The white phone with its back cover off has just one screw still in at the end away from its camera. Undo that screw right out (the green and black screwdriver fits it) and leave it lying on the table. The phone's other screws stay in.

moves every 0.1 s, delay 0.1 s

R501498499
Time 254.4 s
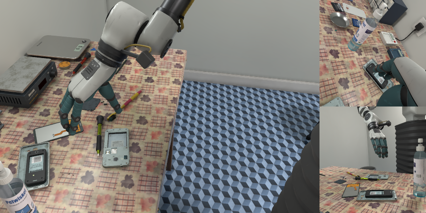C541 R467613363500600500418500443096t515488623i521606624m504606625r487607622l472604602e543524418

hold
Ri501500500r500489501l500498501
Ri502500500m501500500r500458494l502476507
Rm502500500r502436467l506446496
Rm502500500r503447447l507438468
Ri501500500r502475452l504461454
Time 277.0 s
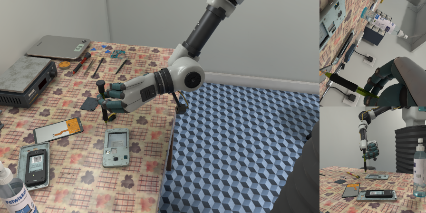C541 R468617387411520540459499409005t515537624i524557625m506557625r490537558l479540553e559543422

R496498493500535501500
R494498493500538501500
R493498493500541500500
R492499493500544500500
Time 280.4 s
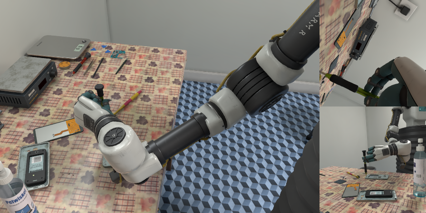C541 R466620386506520598400499507005t514537624i524556625m506557625r490537558l479540553e558591367

R510500503500451500500
R509500503500455499500
R507501502500460499500
R505501502500463499500
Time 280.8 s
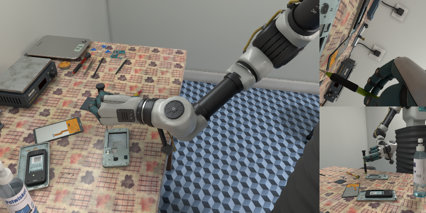C541 R467619386445520581417498445005t515537624i524557625m506557625r490537558l479540553e575578399

R505501503500465499500
R504501504500466499500
R503501505500466499500
R502501505500466499500
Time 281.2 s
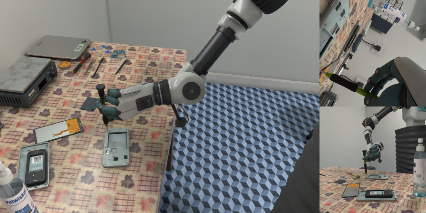C541 R468620386413520546453498412005t515537624i524557625m506557625r490537558l479540553e566553419

R502501506501466499500
R501501505501470498500
R501501505501475498500
R501501503501482498500
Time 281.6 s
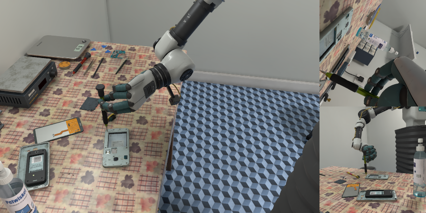C541 R468620387402520498501499400005t514537624i524557625m506557625r490537558l479540553e552540420

R501501503501486499500
R501497502500491499500
R501492501
R500490498501503500500
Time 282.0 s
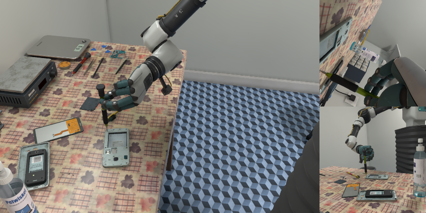C541 R468619388404520482518499402005t515537624i524557625m506557625r490537558l479540553e551540420

R500490495501509500500
R501494494500516500500
R501496494500522500500
R501497494500528501500
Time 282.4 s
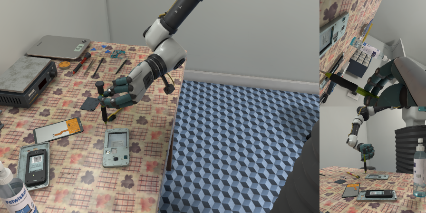C541 R468617387402521497503499400005t515537624i524557625m506557625r490537558l479540553e550535421

R500498493500532501500
R499498493500535500500
R498498493500534500500
R497498493500533500500
